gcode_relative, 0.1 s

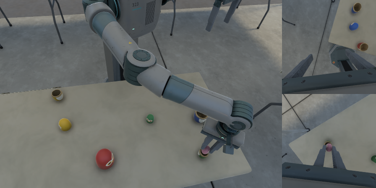R 808 -160 93, 0 0 -100, -89 -45 0, 23. L 432 228 326, 0 0 -100, 0 -100 0, 128. Base. Camera 841 -566 790, -47 39 -79, 59 81 5

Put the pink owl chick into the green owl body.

T1 G91 G1 X0.5 Y0.3 Z-10.6 A0.0 B0.0 C0.0 S17.4
T2 G91 G1 X0.2 Y0.6 Z-0.2
